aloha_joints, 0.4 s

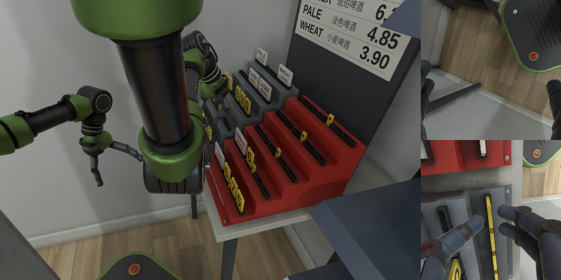R joints -32 8 104 -34 -99 -116, 478 -33 109, -6 4 -100, -75 65 8, 16, tips 0 -17 146, 12 16 147, -12 16 146. L joints 3 -29 114 2 -110 -40, 241 165 -28, 14 -44 -89, -83 43 -34, 126, tips 0 75 145, 12 -74 147, -12 -74 147. Torso joints 669. Base. Camera -69 -391 549, 65 43 -62, 55 -83 1
[0.058, -0.508, 1.985, 0.036, -1.922, -0.701, 1.00, 0.000, 0.075, 0.145, 0.012, -0.074, 0.147, -0.012, -0.074, 0.147, -0.558, 0.140, 1.812, -0.599, -1.721, -2.033, 0.12, 0.000, -0.017, 0.146, 0.012, 0.016, 0.147, -0.012, 0.016, 0.146, 0.669, 0.000, 0.000, 0.000]

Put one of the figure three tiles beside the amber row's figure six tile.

[0.058, -0.508, 1.985, 0.036, -1.922, -0.701, 1.00, 0.000, 0.075, 0.145, 0.012, -0.074, 0.147, -0.012, -0.074, 0.147, -0.567, 0.147, 1.778, -0.596, -1.700, -2.007, 0.12, 0.000, -0.017, 0.146, 0.012, 0.016, 0.147, -0.012, 0.015, 0.146, 0.669, 0.000, 0.000, 0.000]
